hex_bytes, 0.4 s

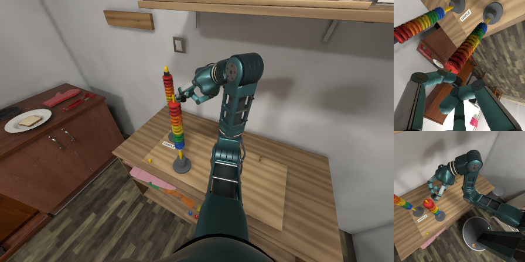R -38 287 448, -65 73 22, -11 20 -97, 27, tips 0 -16 142, -19 -11 99, -24 14 154. Base. Head 23 45. Camera 772, 0 70 71, 100 0 0

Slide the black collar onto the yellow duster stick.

64772387573E8927B6EBC800800800800800800800800800800800800800800
